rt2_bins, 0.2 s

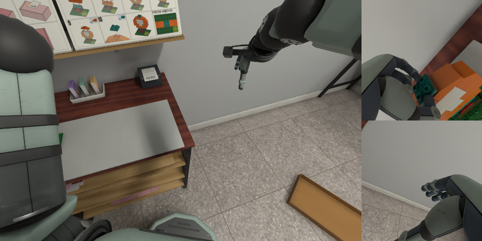R 550 -116 1104, 0 0 -100, 100 0 0, 81, tips 13 -10 103, 18 89 104, 3 90 105, -11 90 102. L 351 608 956, 2 2 -100, 43 -90 -1, 16, tips 14 -20 90, 14 -59 91, 5 -38 53, -9 -36 47. Base. Camera 128 10 1398, 60 8 -79, 14 -99 0

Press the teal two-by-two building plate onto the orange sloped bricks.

0 128 128 128 128 128 128 0 128 128 128 128 128 128 128 128 128 128 128 128 128 128 130 128 128 128 207 127 137 130 127 119 131 128 128 128 128 128 128 128 128 128
